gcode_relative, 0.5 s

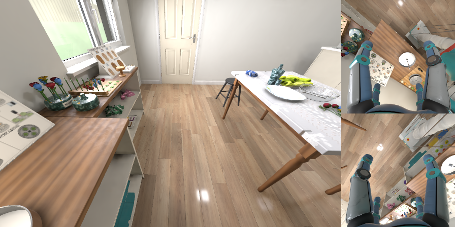R 415 -74 526, -1 0 -100, 0 100 0, 126, tips 0 -73 123, 72 0 123, 0 72 123, -72 0 123. L 394 319 637, 0 0 -100, 0 -100 0, 126, tips 0 73 123, 73 0 123, 0 -73 123, -73 0 123. Base. Head 6 38. Camera 165 9 440, 78 8 -62, 10 -99 0

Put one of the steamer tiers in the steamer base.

T1 G91 G1 X-0.4 Y0.0 Z0.1
T2 G91 G1 X-0.4 Y0.0 Z0.1
M100 (base) -151.2 -3.4 1.5
